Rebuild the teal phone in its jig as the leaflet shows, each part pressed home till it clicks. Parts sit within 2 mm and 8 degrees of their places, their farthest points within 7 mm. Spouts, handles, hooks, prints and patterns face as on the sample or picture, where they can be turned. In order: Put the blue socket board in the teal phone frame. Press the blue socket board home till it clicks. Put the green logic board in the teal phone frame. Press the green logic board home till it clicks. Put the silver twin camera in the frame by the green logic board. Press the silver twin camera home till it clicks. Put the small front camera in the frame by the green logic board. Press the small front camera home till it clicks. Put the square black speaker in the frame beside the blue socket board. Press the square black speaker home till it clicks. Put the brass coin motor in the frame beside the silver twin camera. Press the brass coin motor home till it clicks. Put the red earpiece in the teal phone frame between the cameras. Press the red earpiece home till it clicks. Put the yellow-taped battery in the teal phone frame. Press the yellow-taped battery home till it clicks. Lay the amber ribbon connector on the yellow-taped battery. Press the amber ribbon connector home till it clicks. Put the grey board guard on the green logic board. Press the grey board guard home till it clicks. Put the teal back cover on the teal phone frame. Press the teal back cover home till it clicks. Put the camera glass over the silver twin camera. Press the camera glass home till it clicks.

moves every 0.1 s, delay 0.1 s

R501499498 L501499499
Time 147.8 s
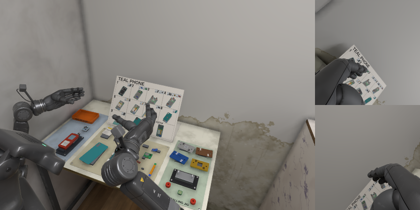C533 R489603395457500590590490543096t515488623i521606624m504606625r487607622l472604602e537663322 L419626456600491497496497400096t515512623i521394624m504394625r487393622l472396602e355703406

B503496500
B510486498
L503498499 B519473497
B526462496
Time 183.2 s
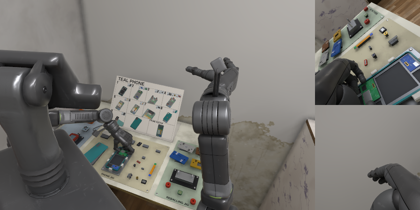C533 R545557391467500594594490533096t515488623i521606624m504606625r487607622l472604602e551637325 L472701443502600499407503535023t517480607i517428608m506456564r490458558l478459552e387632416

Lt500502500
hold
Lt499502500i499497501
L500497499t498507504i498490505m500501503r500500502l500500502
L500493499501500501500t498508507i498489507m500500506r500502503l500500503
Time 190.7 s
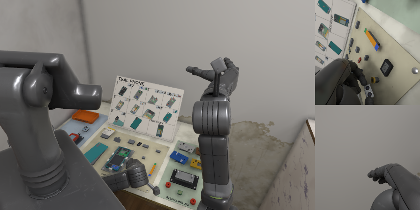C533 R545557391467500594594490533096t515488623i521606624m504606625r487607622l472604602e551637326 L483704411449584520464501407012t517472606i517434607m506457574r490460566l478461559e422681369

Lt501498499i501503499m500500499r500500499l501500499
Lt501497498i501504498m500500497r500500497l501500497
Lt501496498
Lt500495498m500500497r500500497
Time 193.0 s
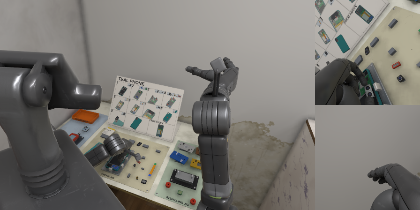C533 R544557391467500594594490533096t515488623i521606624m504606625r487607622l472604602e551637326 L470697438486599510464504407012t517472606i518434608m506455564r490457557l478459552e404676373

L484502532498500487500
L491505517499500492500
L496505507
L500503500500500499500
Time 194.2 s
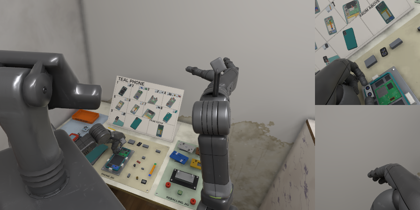C533 R545557391467500594594490533096t515488623i521606624m504606625r487607622l472604602e551637325 L465700449509600504466507406012t517472606i518434608m506455564r490457557l478459552e398674372

L498502500494501483500
L498501500494501482500
L498501500495500484500
L499500500496500489500
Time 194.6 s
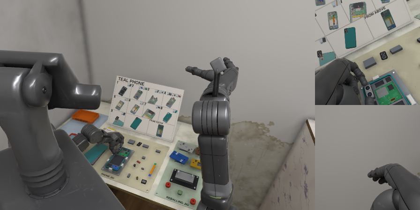C533 R544557391467500594594490533096t515488623i521606624m504606625r487607622l472604602e551637325 L465700449531595496466507406012t517472606i518434608m506455564r490457557l478459552e394673369

L500500499498500494500
hold
L501499500500500499500
hold
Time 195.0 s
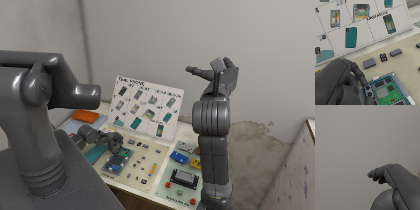C533 R544557391467500594594490533096t515488623i521606624m504606625r487607622l472604602e551637325 L465701449537593494467507406012t517472606i518434608m506455564r490457557l478459552e393673368

L500499500
hold
L500501499
L501502499
L501502499500501500500
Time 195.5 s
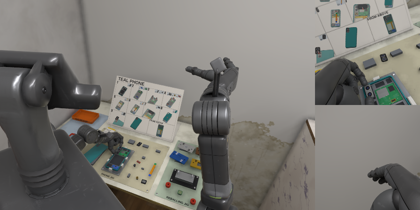C533 R544557391467500594594490533096t515488623i521606624m504606625r487607622l472604602e551637325 L465701449537593494467507406012t517472606i518434608m506455564r490457557l478459552e393673368

L501502499t500497499
Lt500499500i500501500
Lt500501500i500499500
Lt500502500i500498500
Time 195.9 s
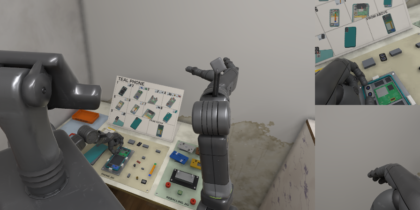C533 R544557391467500594594490533096t515488623i521606624m504606625r487607622l472604602e551637325 L465701449537593494466507406012t518472606i518434608m506455564r490457557l478459552e393673368

hold
Lt499502500
L500500499t499504500i500497500
L500498499t498510500i499491500m500501503r500501502l500500502
L501494498500500502500t496518504i497486503m500500506r500502504
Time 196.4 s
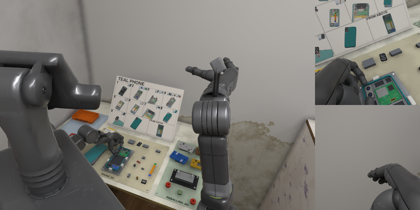C533 R544557391467500594594490533096t515488623i521606624m504606625r487607622l472604602e551637325 L465701450537593493466507406015t518473606i518431608m506455564r490457557l478459552e393673368

L502489498499500508500t495521508i498487507m500500506r500500504l500501505
L502484497497501515500t496517507m500500506r500500504
L500485493496501520500t500503504m500501504r500499503l500500503
L498489487495501521500t501497501i500500501r500500502l500500502
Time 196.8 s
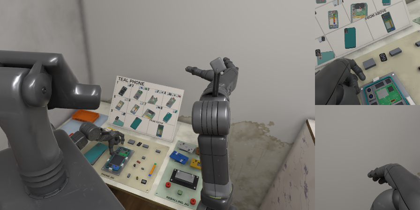C533 R544557391467500594594490533096t515488623i521606624m504606625r487607622l472604602e551637325 L465697449524597491465500406044t513495613i515417614m506456572r490458562l478460557e394671376

L497494484495501520500t502495500m500500502r500500502
L496497484496501517500t501497500
L496499487497501512500r500501501l501500501
L498499491498500508500r500501501
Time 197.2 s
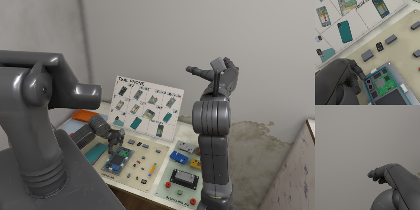C533 R545557391467500594594490533096t515488623i521606624m504606625r487607622l472604602e551637325 L463696444501599486466487407039t515490614i515417615m506457574r490458564l478460558e395670382

hold
L500499498r500501501l500501501
hold
hold
L501502499
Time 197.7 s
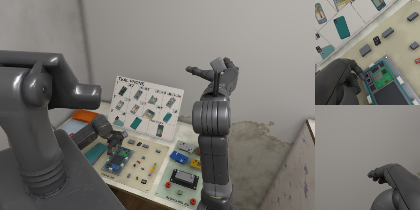C533 R545557391467500594594490533096t515488623i521606624m504606625r487607622l472604602e551637325 L462696441494599484467483407038t515490614i515417615m506456574r490460566l478461560e396669383

L501506500
L500508500
L500508500
L500508498
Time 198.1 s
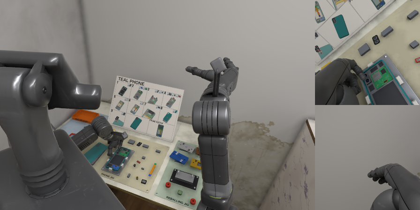C533 R545557391467500594594490533096t515488623i521606624m504606625r487607622l472604602e551637325 L462698442495599484467483407038t515490614i516418614m506456574r490460566l478461560e396670383

L500511498i499498501
L500513497i499497502
L499515497i499495503
L499515496
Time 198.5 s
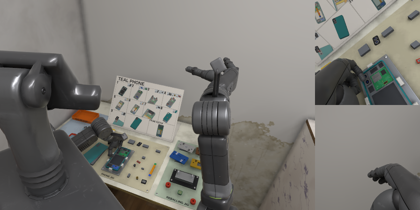C533 R544557391467500594594490533096t515488623i521606624m504606625r487607622l472604602e551637326 L462699442496599486466485407037t515490614i515421612m506456574r490460566l478461560e396670382

L499515496i499492505
Li499491505
Li499490506
Li499489506
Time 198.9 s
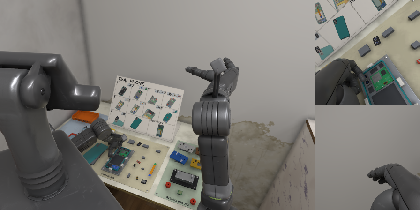C533 R544557390467500594594490533096t515488623i521606624m504606625r487607622l472604602e551637325 L462699442496599488466488407036t515490614i515422612m506456574r490460566l478461560e395670381

Li499487506
Li499486506
L499514496t501493493i501500497
L499512496t502488492i502508495
L500506496t502488494i502509496
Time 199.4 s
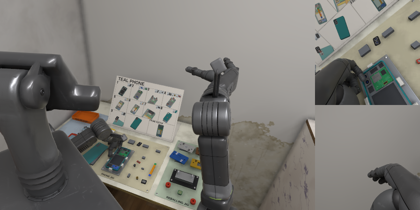C533 R544557391467500594594490533096t515488623i521606624m504606625r487607622l472604602e551637325 L462700442496599487467487407030t516484609i516421609m506456574r490460566l478461560e395670381

L502495494498501501500t501491498i501511499
L510487490501500500500t501491499i501511500
L521486484504500499500i501512500
L531490479506500499500t501495500i501505500
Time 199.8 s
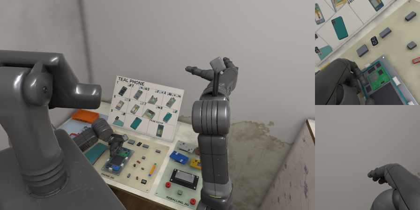C533 R544557391467500594594490533096t515488623i521606624m504606625r487607622l472604602e551637325 L466697439496599488466487407011t517472606i518436608m506456574r490460566l478461560e397671381

L535495477506500498500t500495500i500505500
L536498477506500498500t500494500i500503500
L535500478506500498500t500501498i501507497m500500499r500500499l501500499
L532501480506500498500t500503500i500501500m499500500r500500501l501500500e517508492
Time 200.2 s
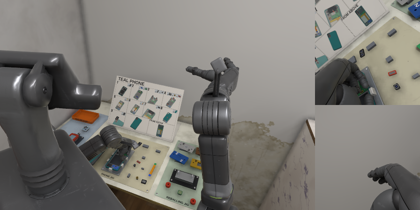C533 R545557391467500594594490533096t515488623i521606624m504606625r487607622l472604602e551637325 L480696430498600497466496406003t517467606i518441608m506456574r490460566l479461560e406675378

L524504484505500498500t500499500r500500501e511506492
L515506489504500498500t500497501r500500501
L507506494t500496500
L502504498t500495497i501506497m501500499r500500498l500500499
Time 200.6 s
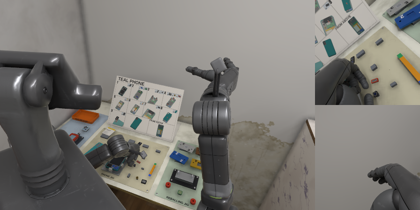C533 R545557391467500594594490533096t515488623i521606624m504606625r487607622l472604602e551637326 L486698426500600502466502406003t518466606i518441608m506456574r490460566l479461560e409677375

Lt500499500i500500499m501500500r500500499l500499500
Li500499500
Lr500500501
hold
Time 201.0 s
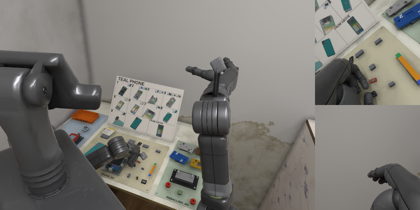C533 R545557391467500594594490533096t515488623i521606624m504606625r487607622l472604602e551637326 L487699426501600502466502406000t518465606i518442607m507456574r490460565l479460560e409677374

L500500499l500501500
L500503499500499500500
L500506499500497500500
L501509499500497500500
L501509499500497500500
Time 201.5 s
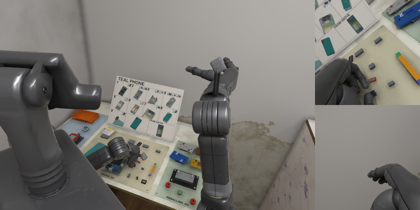C533 R545557391467500594594490533096t515488623i521606624m504606625r487607622l472604602e551637326 L486700426501600502468502405002t518465606i518441607m507456574r490460566l479461560e409677374

L500507499500497500500
L500504499
L500502499
hold
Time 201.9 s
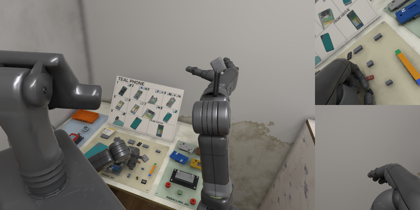C533 R545557391467500594594490533096t515488623i521606624m504606625r487607622l472604602e551637326 L487703426501600502471502404002t518465606i518441607m507456574r490460566l479461560e409678372

hold
Lt500498500i500502500
Lt500495500i500504500
Li500505500
Lt500501500i500501500
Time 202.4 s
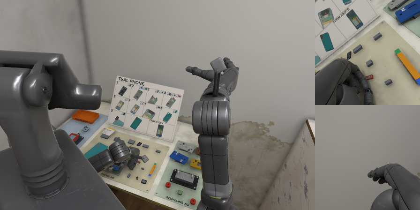C533 R545557391467500594594490533096t515488623i521606624m504606625r487607622l472604602e551637326 L486704426501600502471502404000t517463607i518442608m507456574r490460566l479461560e409678372

Lt501499498i501503498m500500499r500500499l500499499
Lt501497497i501503497m500500497r500500497l501500497
Li501504498
Lt500496498m500500497r500500497l501500497
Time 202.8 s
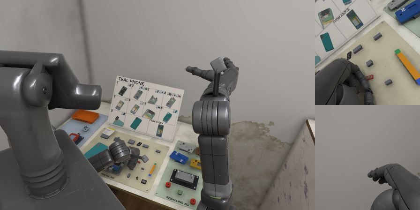C533 R545557391467500594594490533096t515488623i521606624m504606625r487607622l472604602e551637326 L486704426501600502471502404000t518464606i519443607m507456572r490460564l479461558e409678372

Lm500500497r500500497l500500497
Lm500500497r500500497
Lm500500497r500500497l500500498
hold
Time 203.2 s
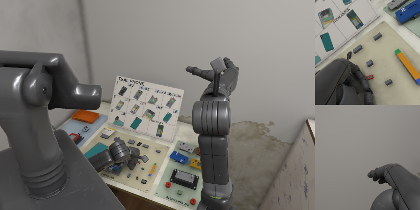C533 R545557391467500594594490533096t515488623i521606624m504606625r487607622l472604602e551637326 L486704426501600502471502404000t518464606i519443608m507456568r491460560l479461554e409678372

L501497499m500500497r500499498l500499498
L501494499
L498488504502500500500
L494483512504501499500m500499498r499499499l500499499
L488483526506503498500
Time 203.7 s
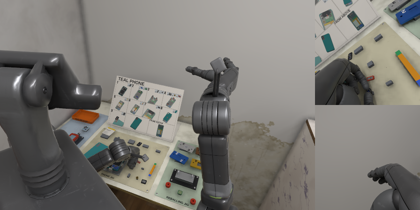C533 R545557391467500594594490533096t515488623i521606624m504606625r487607622l472604602e551637326 L486701427501600503471503404000t518464606i519443608m507456565r491459559l479460553e409678373

L481490540507504498500
L478497544507503498500
L480501540506503498500e478487514
L487504526505502498500e484491509
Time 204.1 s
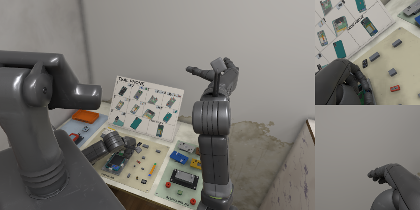C533 R544557391467500594594490533096t515488623i521606624m504606625r487607622l472604602e551637326 L479698443504599512467512406000t518464606i519443608m507455564r490459558l478459552e401673379

L494506513e491496502
L499505502
hold
hold
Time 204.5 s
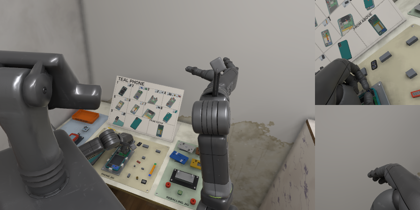C533 R545557391467500594594490533096t515488623i521606624m504606625r487607622l472604602e551637325 L477700448505599515466516407000t518464606i519443608m507455564r490459558l478459552e398672380

hold
hold
L500501499
L499503499500499500500
L500503499
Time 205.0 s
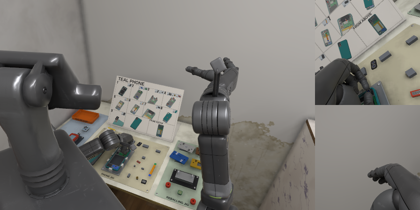C533 R545557391467500594594490533096t515488623i521606624m504606625r487607622l472604602e551637326 L477700448506599515466516407000t518464606i519443608m507455564r490459558l478459552e398672379

L500502500t500497499i500503498r500499499
Lt500499500i500501500r500499500
Lt500501500i500499500r500501500
Lt500501500i500498500r500501500
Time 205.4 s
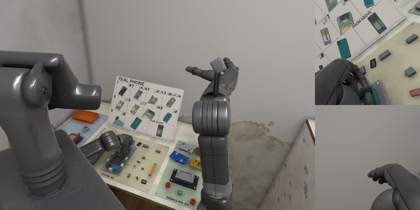C533 R545557391467500594594490533096t515488623i521606624m504606625r487607622l472604602e551637326 L477701448506599515467516407000t518464606i519443608m507455564r490458558l478459552e398672379

Lt500502500
hold
Lt500503500i500497501
L500497499t500510500i499490500m500501503r500500502l500500502
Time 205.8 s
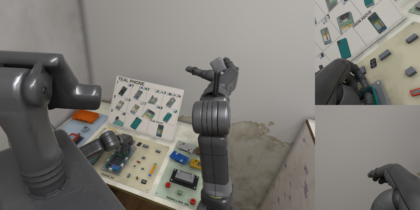C533 R545557391467500594594490533096t515488623i521606624m504606625r487607622l472604602e551637326 L476701448505599515467516407002t518466606i519442607m507455564r490459558l478459552e398672379

L501495499t499517500i498483500m500501506r500500504l501502503
L501492500498500501500t497518501i497480499m500501507l500501505
L501490500495500502500t497515508i497483507m499500506
L501488499493500503500t498509506i498491507m499500504r500500502l500500503
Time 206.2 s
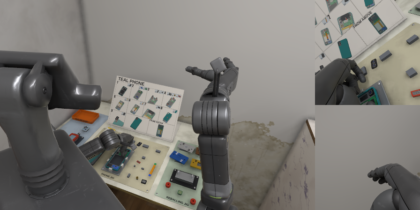C533 R544557391467500594594490533096t515488623i521606624m504606625r487607622l472604602e551637326 L476700448505599513467514407028t516482607i516423608m507456570r490459561l478461556e399672380

L500489498491500503500m500500503r500500502
L499490494490500503500t500502502r500500502l501500502
L498493491490500504500m500500501r500500502
L497495488490500504500r500500502
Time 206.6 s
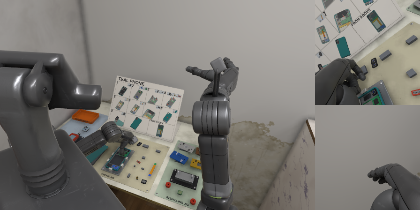C533 R545557391467500594594490533096t515488623i521606624m504606625r487607622l472604602e551637326 L476696446500600499467499406038t515490614i515417615m506457574r490459564l479461559e402671386

L496498487490500503500l500500501
L496499488491500503500r500501501
L497500489492500503500r500501501
L498500492494500502500
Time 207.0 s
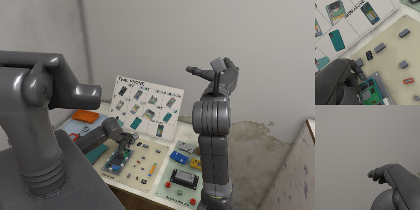C533 R545557391467500594594490533096t515488623i521606624m504606625r487607622l472604602e551637326 L474696441495599487467486407038t515489614i515417615m506456574r490460566l478461560e403670388

L499499495
L500499497499500501500
hold
hold
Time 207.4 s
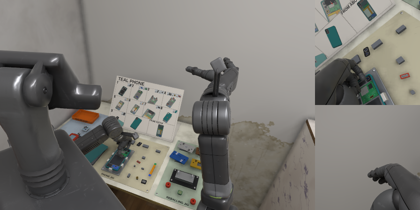C533 R545557391467500594594490533096t515488623i521606624m504606625r487607622l472604602e551637326 L474696440494599484467483407038t515489614i515417615m506456574r490460566l478461560e404670388

hold
L500502500
L500505500
L500508499
L501508499
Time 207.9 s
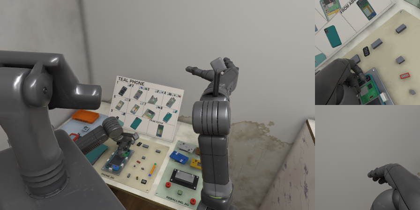C533 R545557391467500594594490533096t515488623i521606624m504606625r487607622l472604602e551637326 L474697440494599484467483407038t515489614i515417615m506456574r490460566l478461560e403671388

L501509498
L500510498499500500500i500498501
L500513497i500497502
L500515497i500496503
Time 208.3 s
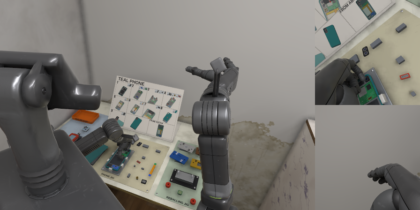C533 R544557391467500594594490533096t515488623i521606624m504606625r487607622l472604602e551637326 L474699440495599486467485407036t515489614i515420612m506456574r490460566l478461560e403671387

L499516496i500495504
L499516495i500493505
Li500491506
Li500490506
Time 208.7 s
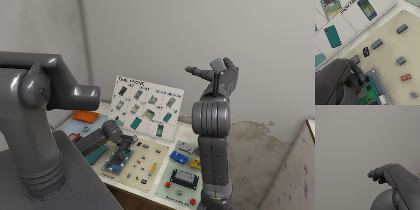C533 R544557390467500594594490533096t515488623i521606624m504606625r487607622l472604602e551637326 L474699441496599488467487406036t515490614i515421612m506456574r490460566l478461560e403671386

Li500489506
Li500488506
Li500487506
L500514495t501494493i500501497
L500511495t502488492i501508495
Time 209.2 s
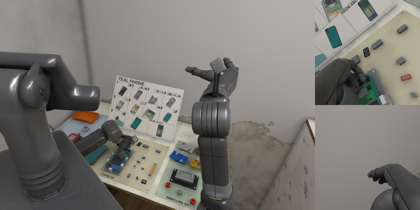C533 R544557390467500594594490533096t515488623i521606624m504606625r487607622l472604602e551637326 L474699441497599488467488406035t515488613i515421612m506456574r490460566l478461560e403671386

L502504493t502488494i502509496
L506491488498500501500t501491497i501510499
L514484477502499500500t501491499i501507500
L524486464505499499500i500505500
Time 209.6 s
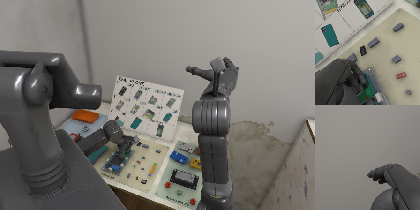C533 R545557392467500594594490533096t515488623i521606624m504606625r487607622l472604602e551637326 L476698437495599486468486406016t517475606i517431608m506456574r490460566l478461560e404672385

L532493455506498498500i501505500
L535497452506498498500t499505500i500504499
L535499451506498498500t500498498i502511496m500500498r500499498l501500498e523512480
L534500452506498498500t500499500i500501500m500500501r500499500l501500500
